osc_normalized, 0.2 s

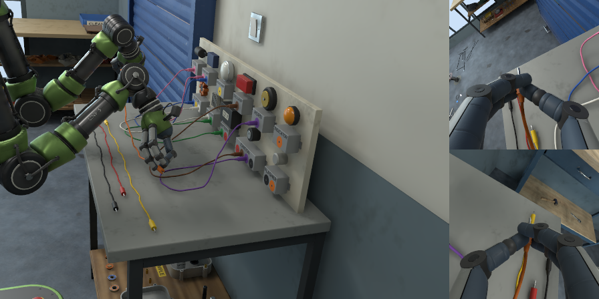R 473 -221 102, -6 -82 -56, -81 -29 51, 0, tips 0 -3 141, 12 1 144, -12 14 147. L 476 373 178, -7 82 -58, 82 -28 -49, 0, tips 0 3 141, 12 0 143, -12 -14 147. Base. Camera 229 -1190 580, 35 85 -39, 93 -34 9

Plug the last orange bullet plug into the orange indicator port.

[0.009, -0.091, 0.031, 0.013, -0.020, 0.200, 1.00, 0.000, 0.000, 0.000, 0.000, 0.000, 0.000, 0.000, 0.000, 0.000, 0.174, -0.325, 0.052, -0.034, -0.040, -0.227, 1.00, 0.000, -0.020, -0.026, 0.000, 0.023, -0.015, 0.000, 0.025, -0.019, 0.000, 0.000, 0.000]
